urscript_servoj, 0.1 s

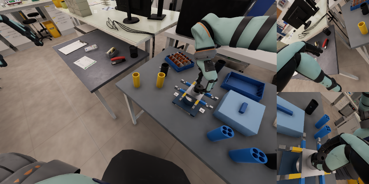R joints 115 45 -96 80 -107 144 -25, 482 -148 126, 0 0 -100, -91 -41 0, 22, tips 16 23 104, 19 56 105, 3 59 105. L joints -26 95 92 120 150 -126 79, 320 387 324, 0 0 -100, -100 0 0, 81, tips 13 10 103, 18 -89 104, 3 -90 105. Torso joints 182. Base. Camera 179 21 439, 56 20 -80, 26 -96 -6
servoj([2.0039, 0.7843, -1.6807, 1.3880, -1.8676, 2.5092, -0.4445]) # right
rq_move(186) # right
set_thumb([0.016, 0.023, 0.104]) # right
set_index([0.019, 0.056, 0.105]) # right
set_middle([0.003, 0.059, 0.105]) # right
servoj([-0.4520, 1.6594, 1.5990, 2.1027, 2.6242, -2.1909, 1.3732]) # left
rq_move(0) # left
set_thumb([0.013, 0.010, 0.103]) # left
set_index([0.018, -0.089, 0.104]) # left
set_middle([0.003, -0.090, 0.105]) # left
set_torso([0.182])
set_base([0.000, 0.000, 0.0000])

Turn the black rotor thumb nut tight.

servoj([1.8288, 0.8535, -1.4323, 1.3719, -1.7866, 2.4498, 0.0387]) # right
rq_move(233) # right
set_thumb([0.013, 0.046, 0.096]) # right
set_index([0.017, 0.042, 0.100]) # right
set_middle([0.004, 0.047, 0.101]) # right
servoj([-0.4517, 1.6561, 1.5977, 2.1003, 2.6239, -2.1916, 1.3687]) # left
set_base([0.000, 0.000, 0.0007])
